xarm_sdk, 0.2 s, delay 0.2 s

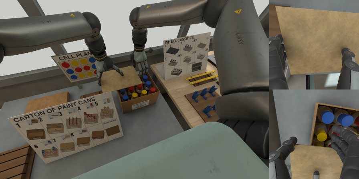R 611 -227 202, -1 0 -100, -98 -22 1, 80, tips 0 -50 145, 23 48 146, 0 48 147, -23 48 147. L 587 -35 212, -1 -11 -99, 0 -99 11, 126, tips 0 76 145, 23 -74 146, 0 -74 147, -23 -74 147. Base. Camera 127 -27 661, 57 -21 -79, -34 -94 0
right.set_servo_cartesian([610.9, -227.0, 201.9, 179.6, 0.3, -77.3])
right.set_gripper_position(536)
right.move_thumb(0.0, -49.6, 145.3)
right.move_index(23.0, 47.6, 146.5)
right.move_middle(0.0, 47.7, 146.8)
right.move_ring(-23.0, 48.1, 146.6)
left.set_servo_cartesian([587.5, -35.4, 211.6, 173.6, 0.7, -0.3])
left.set_gripper_position(850)
left.move_thumb(0.0, 75.5, 145.2)
left.move_index(23.0, -74.0, 146.5)
left.move_middle(0.0, -73.8, 146.5)
left.move_ring(-23.0, -73.8, 146.6)
base.move(0.0, 0.0, 0.0)

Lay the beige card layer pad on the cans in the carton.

right.set_servo_cartesian([568.2, -299.4, 193.0, 179.6, 0.3, -77.1])
right.set_gripper_position(544)
right.move_thumb(0.0, -50.5, 144.3)
right.move_index(23.0, 47.9, 146.5)
right.move_middle(0.0, 48.0, 146.8)
right.move_ring(-23.0, 47.9, 146.6)
left.set_servo_cartesian([545.1, -109.8, 201.9, 173.1, 0.4, -0.3])
left.move_thumb(0.0, 75.6, 145.1)
left.move_index(23.0, -70.8, 148.4)
left.move_middle(0.0, -71.3, 147.4)
left.move_ring(-23.0, -72.0, 147.3)
base.move(0.0, 0.1, 0.0)
